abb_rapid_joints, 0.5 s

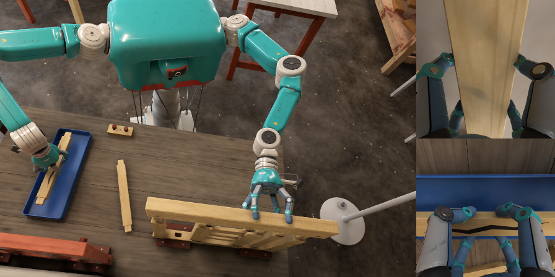R joints 79 98 -90 112 97 -68 -87, 389 -474 72, 0 -1 -100, -42 91 -1, 41, tips 0 -27 122, 27 0 122, 0 28 122, -28 0 122. L joints 102 41 -86 64 9 -22 -38, 787 103 394, 94 -35 0, 24 66 71, 95, tips 0 54 123, 54 0 123, 0 -55 123, -53 0 123. Torso joints 333. Base. Camera 857 -154 1026, -43 24 -87, 25 96 14
T_ROB_R: MoveAbsJ [78.5,98.4,-90.2,111.7,96.9,-67.8,-86.8], vmax, fine, tool0;
T_ROB_R: g_MoveTo 41.2;
T_ROB_R: Set_thumb [0.0,-26.9,122.1];
T_ROB_R: Set_index [27.5,0.0,122.1];
T_ROB_R: Set_middle [0.0,27.7,122.2];
T_ROB_R: Set_ring [-27.6,0.0,122.2];
T_ROB_L: MoveAbsJ [101.9,41.0,-86.4,63.8,9.5,-22.4,-38.4], vmax, fine, tool0;
T_ROB_L: g_MoveTo 95.3;
T_ROB_L: Set_thumb [0.0,54.1,123.3];
T_ROB_L: Set_index [53.9,0.0,123.2];
T_ROB_L: Set_middle [0.0,-54.6,123.4];
T_ROB_L: Set_ring [-53.4,0.0,123.5];
Set_torso [333.0];
Set_base [0.0,0.0,0.0];

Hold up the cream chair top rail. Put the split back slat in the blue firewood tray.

T_ROB_R: MoveAbsJ [73.5,94.8,-91.9,110.3,92.9,-61.7,-85.0], vmax, fine, tool0;
T_ROB_R: g_MoveTo 26.3;
T_ROB_R: Set_thumb [0.0,3.5,104.7];
T_ROB_R: Set_index [-13.6,0.0,93.6];
T_ROB_R: Set_middle [0.0,-13.3,94.5];
T_ROB_R: Set_ring [13.6,0.0,93.7];
T_ROB_L: MoveAbsJ [101.9,41.1,-86.2,64.0,9.5,-22.5,-38.1], vmax, fine, tool0;
T_ROB_L: g_MoveTo 80.7;
T_ROB_L: Set_thumb [0.0,18.8,116.6];
T_ROB_L: Set_index [1.9,-2.0,106.3];
T_ROB_L: Set_middle [2.0,-1.6,107.4];
T_ROB_L: Set_ring [-2.4,-2.0,108.5];
